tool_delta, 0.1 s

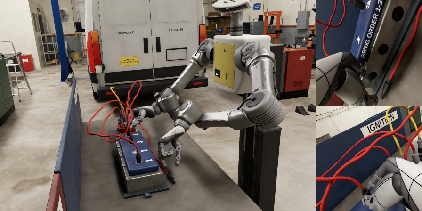R -164 458 1180, -56 51 -66, -76 0 65, 4, tips 16 37 134, 17 64 136, 7 49 68, -11 46 60. L 23 537 953, 8 82 -57, 99 0 13, 18, tips 15 -27 134, 16 -74 136, 7 -47 80, -11 -44 71. Base. Camera 604, -1 29 96, 100 5 0

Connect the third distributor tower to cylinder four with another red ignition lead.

R500500500500500500496t510519493i503481493m500500500r500500500 L500500500500500500501t499500500i500500500m500501499r499500500 B500500500
